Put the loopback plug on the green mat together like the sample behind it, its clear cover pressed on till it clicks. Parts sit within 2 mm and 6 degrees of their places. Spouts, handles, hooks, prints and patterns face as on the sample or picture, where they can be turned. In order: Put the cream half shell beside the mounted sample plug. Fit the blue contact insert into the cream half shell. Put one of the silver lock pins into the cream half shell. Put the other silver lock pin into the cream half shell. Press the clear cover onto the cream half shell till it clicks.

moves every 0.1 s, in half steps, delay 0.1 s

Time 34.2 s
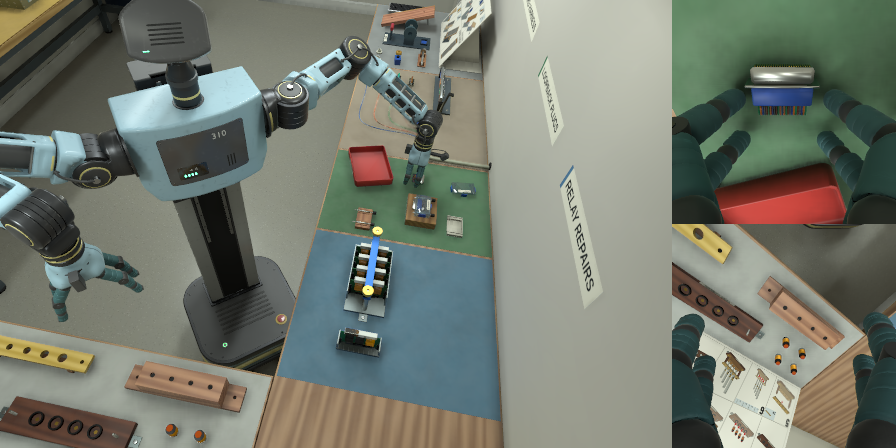C551 R397680349500600500588500548112t519434631i519566631m481566631r481434631e330627386 L577758512495600501475500403057t519537631i519464631m481464631r481537631e517665534

Li500512500m500512500r500488500
Lt500488500i500512500m500512500r500488500
Lt500498499i500503499m500503499r500497499
Lt500494498i500509498m500507498r500493498
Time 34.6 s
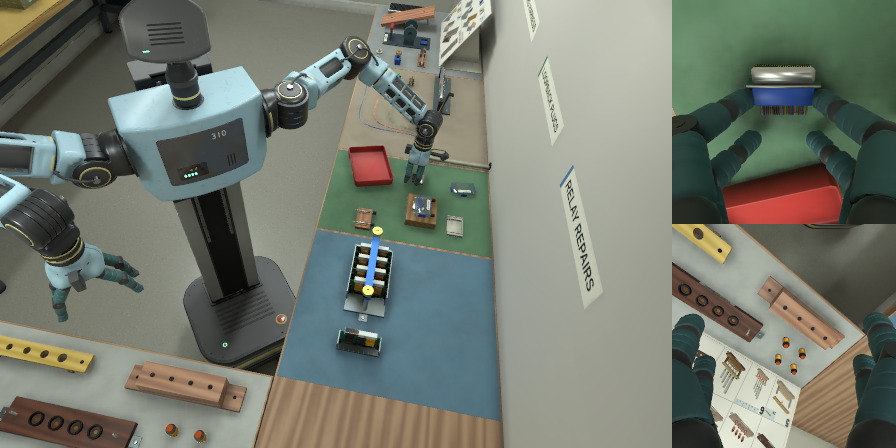C551 R397680349500600500588500548112t519434631i519566631m481566631r481434631e330626386 L577758512495600501475500403039t519527632i519471631m481475631r481526631e517665534

Lt500490496i500516495m500512496r500487496
Lt500488496i500519494m500515495r500485495
Lt500487497i500521494m500513496r500487496
Lt500487497
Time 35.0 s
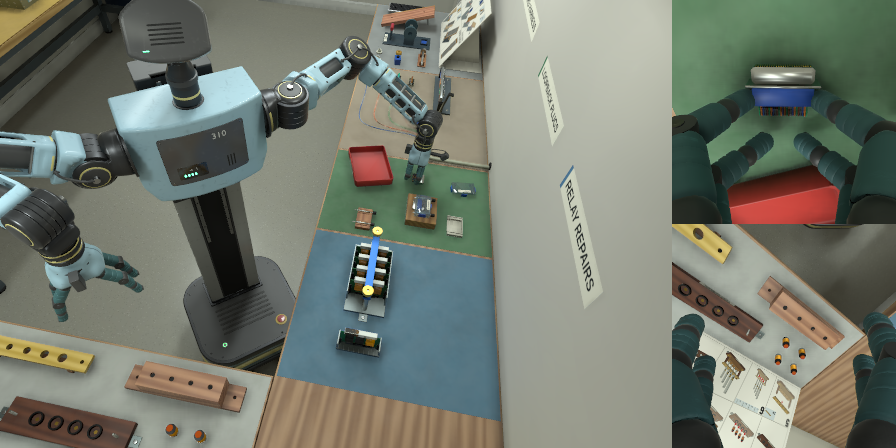C551 R397680349500600500588500548112t519434631i519566631m481566631r481434631e330627386 L577758512495600501475500403037t519526630i519472631m481486627r481514627e517665534

hold
Lm500501500r500499500
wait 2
L498484500
L500468498500496500500
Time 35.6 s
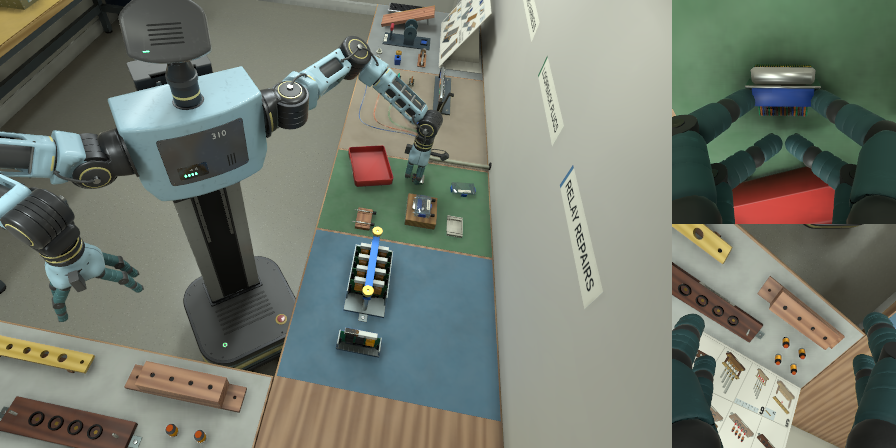C551 R397680349500600500588500548112t519434631i519566631m481566631r481434631e330627386 L577758512495600501475500403037t519526631i519472631m481491626r481509626e517665534

L508446483500482500500e492494505
L518434466500464500500e504496498
L531438448500434500500e517500488
L535452436502410500500e528498479
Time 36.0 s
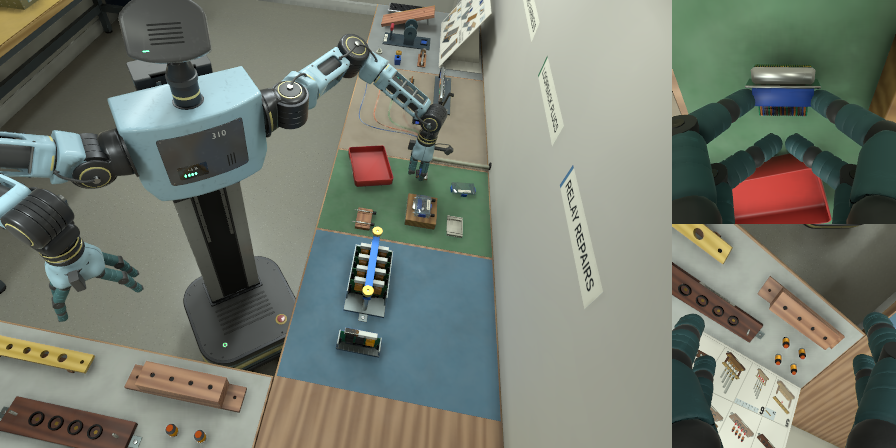C551 R397680349500600500588500548112t519434631i519566631m481566631r481434631e330626386 L579750509495600501487500401037t519526631i519472631m481491626r481509626e516664535

L539468431502392500500e537504472
L539478431502386500500
L537484434500382498500
L537484436500382498500
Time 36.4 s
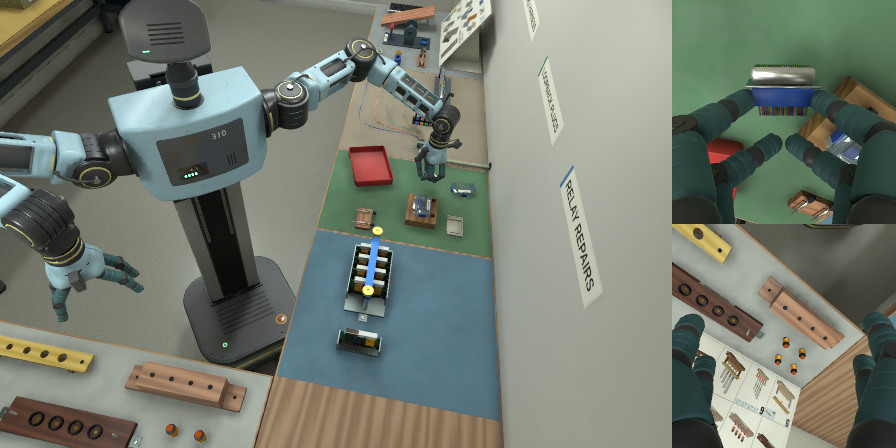C551 R397680349500600500588500548112t519434631i519566631m481566631r481434631e330626386 L585745498495600499544501410037t519526631i519472631m481491626r481509626e522664531

L535486436500380498500
L535486436502382500500e536506464
L535486436502382500500e536510462
L537486436502382500500
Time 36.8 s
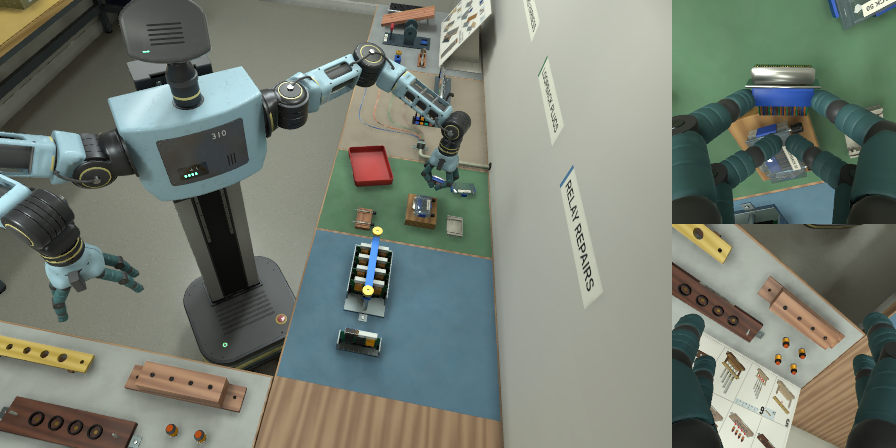C551 R397680349500600500588500548112t519434631i519566631m481566631r481434631e330626386 L591743487497600497590501456037t519526631i519472631m481491626r481509626e528664525

L537486436500380500500
L535486436500380500500
L535486436500380500500
L535488436502382500500
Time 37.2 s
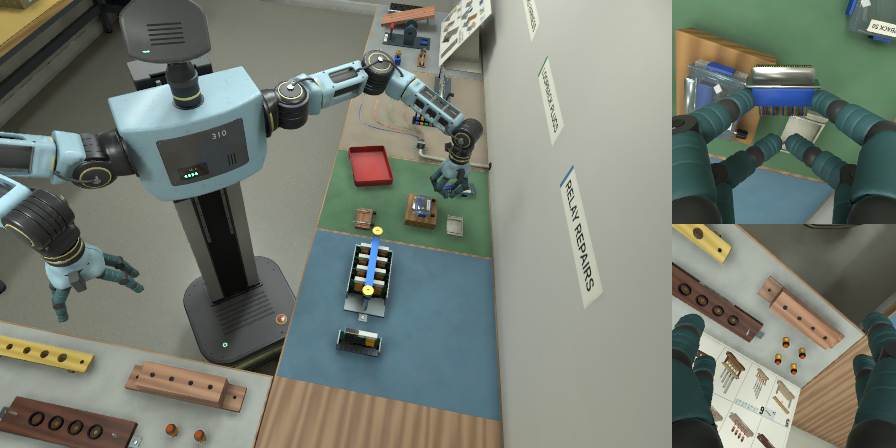C551 R398680349500600500588500548112t519434631i519566631m481566631r481434631e330626386 L598741477499600496598502522037t519526631i519472631m481491626r481509626e534665518

L535494436500382500500
L535504436500382500500
L534526440500384500500
L530546446500392500500
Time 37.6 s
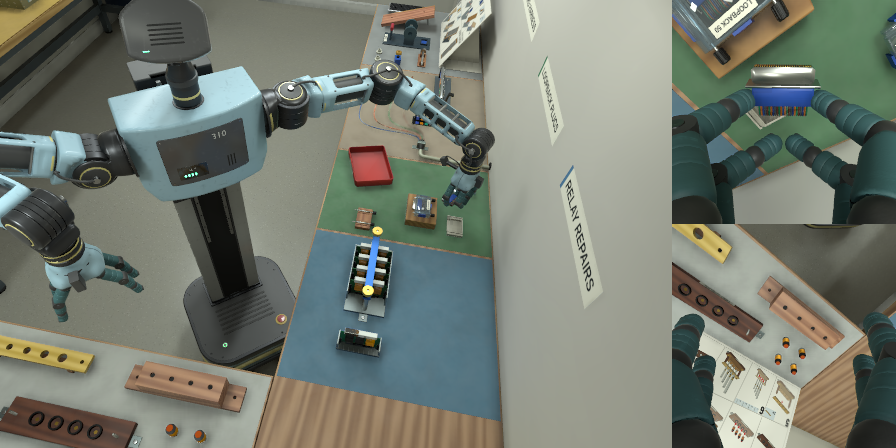C551 R397680349500600500588500548112t519434631i519566631m481566631r481434631e330626386 L604740466501600497564502577037t519526631i519472631m481491626r481509626e539667508

L520562462500414498500
L512564479500442498500
L503554492500468498500
L498538498
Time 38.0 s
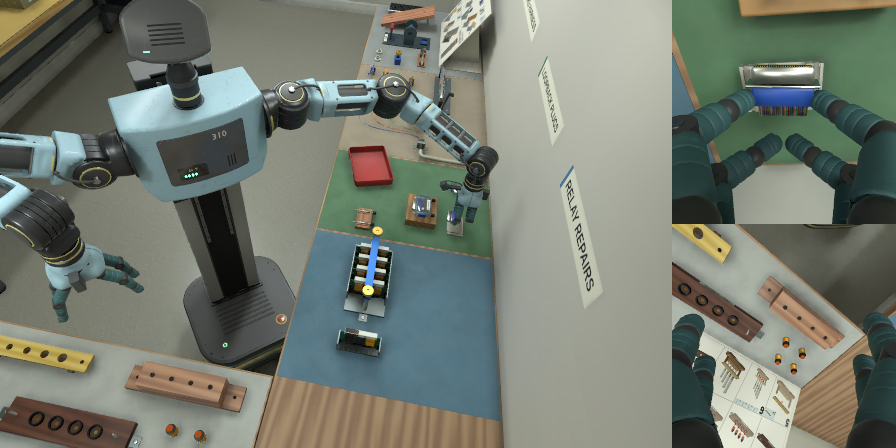C551 R398680349500600500588500548112t519434631i519566631m481566631r481434631e330627386 L607750460502600498522502597037t519526631i519472631m481491626r481509626e543670498

hold
L496508502
hold
hold
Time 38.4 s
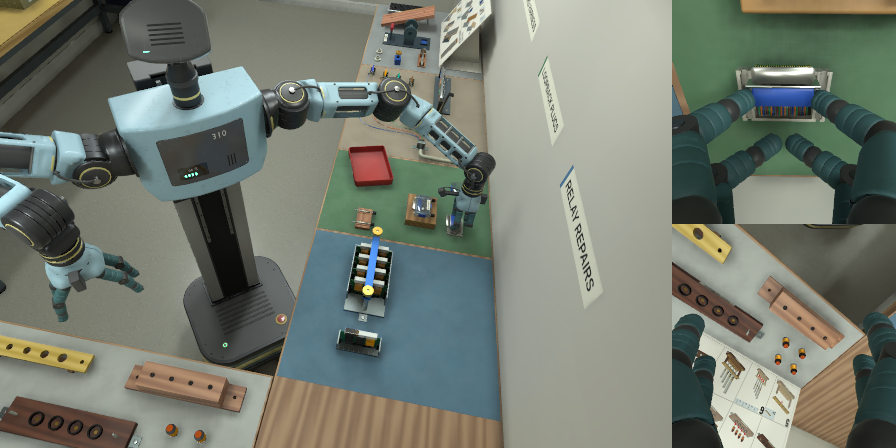C551 R397680349500600500588500548112t519434631i519566631m481566631r481434631e330627386 L607754460503600498519502598037t519526631i519472631m481491626r481509626e543672496

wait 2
L500500500500500502500
L500502500
L500504500500502502500
L498506500
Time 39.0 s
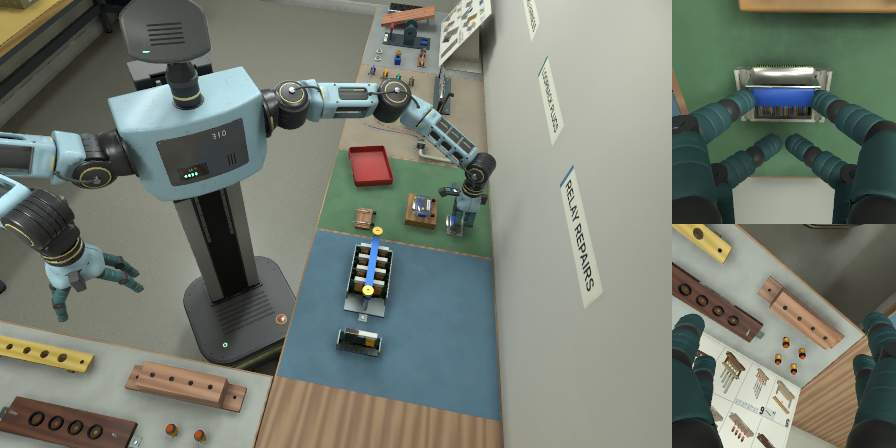C551 R397680349500600500588500548112t519434631i519566631m481566631r481434631e330627386 L608754460502600498519502598037t519526631i519472631m481491626r481509626e544672495

L498506500
L498506500
L498506500
L498506500
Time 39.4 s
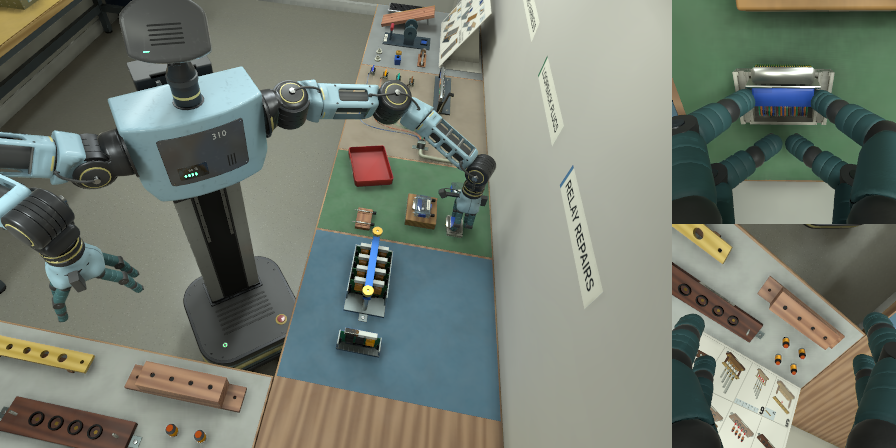C551 R397680349500600500588500548112t519434631i519566631m481566631r481434631e330627386 L608756459501600498519502598037t519526631i519472631m481491626r481509626e544673494

L498504500
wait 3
Lt500494499i500511498
L498496500t500499500i500499500
L498494500t500502500i500498500m500498500r500502500
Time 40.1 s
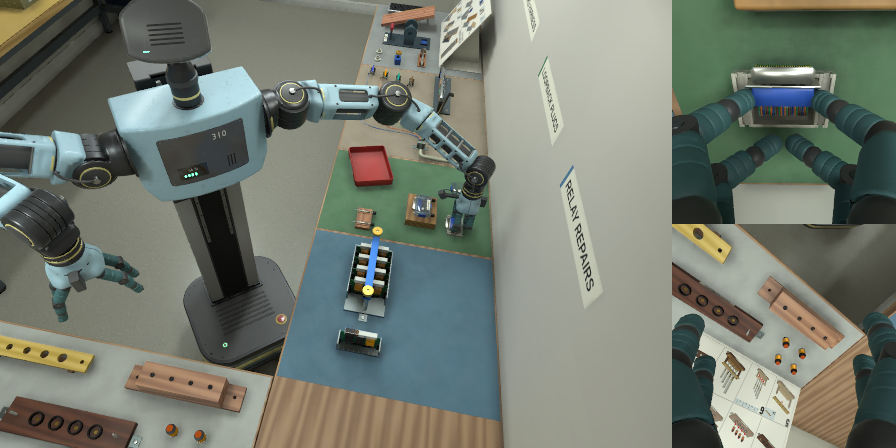C551 R397680349500600500588500548112t519434631i519566631m481566631r481434631e330627386 L608757459501600498519502598037t519526631i519472631m481491626r481509626e544673494

L498490502t500504500i500496500m500495501r500505501
L496482502t500509500i500493500m500484503r500516503
L494470503i500493500m500482504r500518504
L480446500t500503500i500498500m500483503r500517503
